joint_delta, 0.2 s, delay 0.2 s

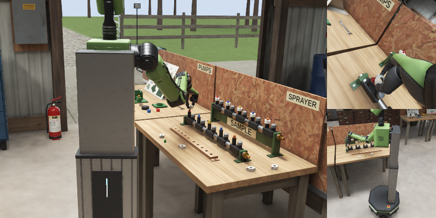R joints 33 26 72 -77 38, 619 -437 135, 0 0 -100, 68 -73 0, 14, tips 15 27 124, 15 66 125, 7 45 63, -10 42 56. Torso joints 810. Base. Camera -1669 -190 743, 96 -3 -27, -3 -100 2

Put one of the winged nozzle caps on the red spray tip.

R514486452546473486t501511497i501489497m500500500r500500500 B500500500
